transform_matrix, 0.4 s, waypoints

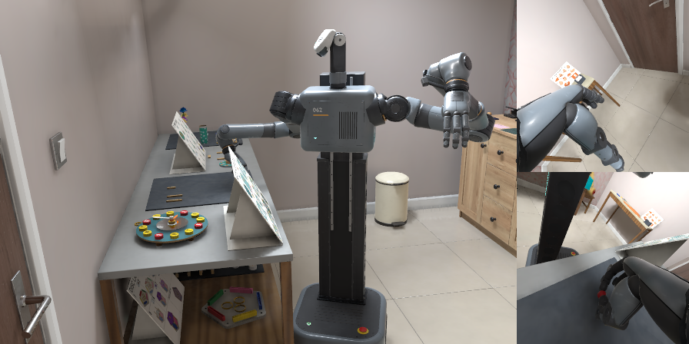R -67 -469 43, -1 0 -100, 65 76 0, 1, tips 16 33 107, 25 56 109, 6 45 64, -13 42 57. L 476 374 391, 0 0 -100, -100 0 0, 96, tips 17 13 122, 29 -106 123, 6 -107 125, -18 -107 121. Base. Camera 1896 229 736, -91 -28 -30, -28 96 -5
right matrix: -0.757 0.653 -0.006 -0.067 0.653 0.758 0.001 -0.469 0.005 -0.003 -1.000 0.043; gripper: 0.001; thumb: 0.016 0.033 0.107; index: 0.025 0.056 0.109; middle: 0.006 0.045 0.064; ring: -0.013 0.042 0.057
left matrix: 0.000 -1.000 0.000 0.476 -1.000 0.000 -0.001 0.374 0.001 0.000 -1.000 0.391; gripper: 0.096; thumb: 0.017 0.013 0.122; index: 0.029 -0.106 0.123; middle: 0.006 -0.107 0.125; ring: -0.018 -0.107 0.121
base: 0.000 0.000 0.000

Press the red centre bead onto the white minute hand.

right matrix: -0.648 0.762 -0.002 0.063 0.762 0.648 -0.004 -0.530 -0.002 -0.005 -1.000 0.061; gripper: 0.000; thumb: 0.020 0.048 0.101; index: 0.024 0.043 0.100
left matrix: 0.000 -1.000 0.000 0.476 -1.000 0.000 0.000 0.374 0.000 0.000 -1.000 0.391
